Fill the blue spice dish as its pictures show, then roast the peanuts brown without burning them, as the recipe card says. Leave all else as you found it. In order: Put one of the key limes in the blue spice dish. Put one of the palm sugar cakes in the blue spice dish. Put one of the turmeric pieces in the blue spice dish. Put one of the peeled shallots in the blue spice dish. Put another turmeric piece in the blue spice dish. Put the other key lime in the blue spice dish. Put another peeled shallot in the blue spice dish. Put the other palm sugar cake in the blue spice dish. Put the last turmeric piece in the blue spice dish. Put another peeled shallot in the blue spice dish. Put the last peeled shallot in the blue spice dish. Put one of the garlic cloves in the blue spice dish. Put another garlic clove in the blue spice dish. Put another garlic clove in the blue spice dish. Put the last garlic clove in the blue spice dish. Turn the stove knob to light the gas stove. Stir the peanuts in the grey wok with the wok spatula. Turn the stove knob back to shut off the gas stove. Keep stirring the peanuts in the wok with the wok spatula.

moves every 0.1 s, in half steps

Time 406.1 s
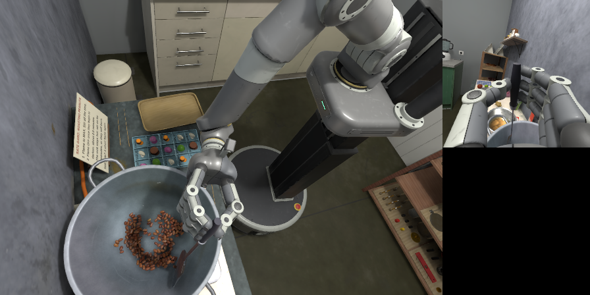C558 R521623279496482402403479508010t500481676i530515677m500514677r470513677e555542353

R464538507511504517500e498524478
R468526506511504517500i500484493
R466520506511504517500
R464516507511504517500
R464510507511504517500
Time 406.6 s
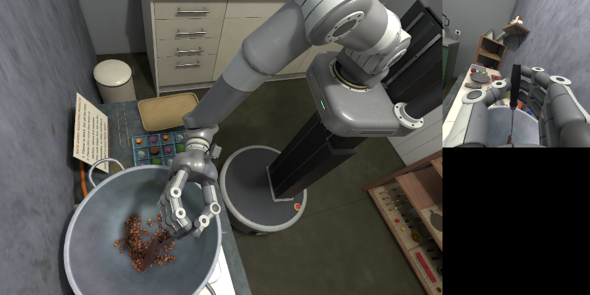C558 R511631280495492400407463508010t500481676i530515677m500514677r470513677e555547349

R468486506513504515500
R473464508513504513500e529466488
R473470508515502515500e529472484
R467488508517502515500e521486484
R465506509515502513500e511502485
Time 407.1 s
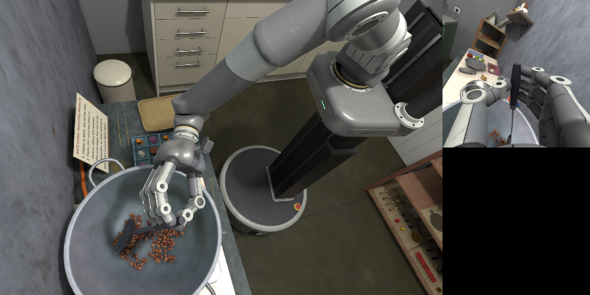C558 R502627283493505400414450504010t500481676i530515677m500514677r470513677e561541346

R473518508513500511500
R498526504508500501500
R526524496499500490500
R537514491497502484500
R536504493497502482500
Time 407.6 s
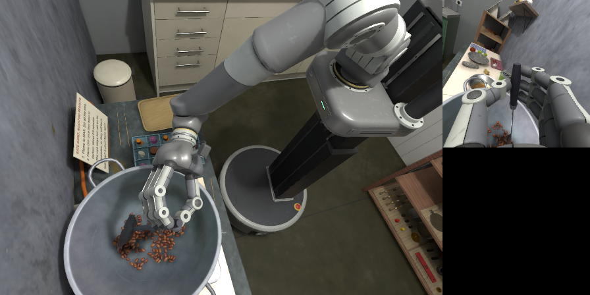C558 R503633283493510401412452502010t500481676i530515677m500514677r470513677e561543344

R536494493497500482500
R536490493497498482500
R536488493495498482500e510486501
R532482494497500482500
R528466494503500484500
